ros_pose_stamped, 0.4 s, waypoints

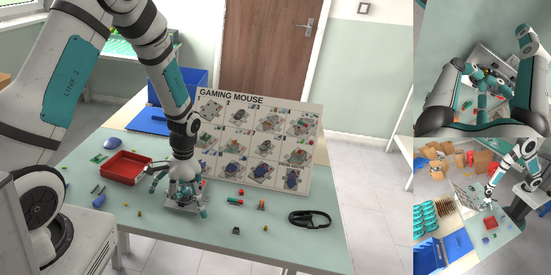R 468 -151 28, 0 0 -100, 96 -29 0, 5, tips 0 -9 132, 89 -29 145, 7 9 132, -6 9 132, -95 -31 143. Base. Camera -242 -345 659, 85 16 -50, 22 -97 7
pose: {position: {x: 0.4684, y: -0.1505, z: 0.0284}, orientation: {x: 0.804, y: 0.595, z: 0.000, w: 0.002}}
gripper: {position: 0.0047}
thumb: {thumb_x: 0.0000, thumb_y: -0.0092, thumb_z: 0.1322}
index: {index_x: 0.0892, index_y: -0.0286, index_z: 0.1448}
middle: {middle_x: 0.0065, middle_y: 0.0093, middle_z: 0.1323}
ring: {ring_x: -0.0061, ring_y: 0.0087, ring_z: 0.1320}
little: {little_x: -0.0951, little_y: -0.0312, little_z: 0.1431}
base: {forward: 0.0000, left: 0.0000, turn_left: 0.000}

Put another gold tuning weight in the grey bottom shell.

pose: {position: {x: 0.4693, y: -0.1523, z: 0.0274}, orientation: {x: 0.804, y: 0.595, z: 0.000, w: 0.001}}
gripper: {position: 0.0000}
thumb: {thumb_x: 0.0000, thumb_y: 0.0028, thumb_z: 0.1222}
index: {index_x: 0.0899, index_y: -0.0291, index_z: 0.1446}
middle: {middle_x: -0.0014, middle_y: -0.0008, middle_z: 0.1226}
ring: {ring_x: 0.0017, ring_y: 0.0005, ring_z: 0.1239}
little: {little_x: -0.0997, little_y: -0.0327, little_z: 0.1394}
base: {forward: -0.0001, left: -0.0002, turn_left: 0.000}
